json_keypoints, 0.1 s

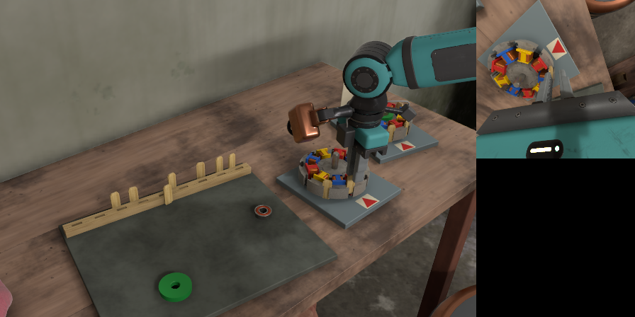R 405 -311 89, 0 0 -100, -7 100 0, 15. Camera 855 439 710, -22 -79 -57, -96 26 0
{"arm": {"points": [404.8, -311.0, 208.9, 405.9, -327.8, 88.8, 403.4, -293.2, 89.0]}}

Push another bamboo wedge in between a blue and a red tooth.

{"arm": {"points": [404.5, -310.1, 195.9, 405.8, -326.9, 75.9, 403.4, -292.4, 76.0]}}
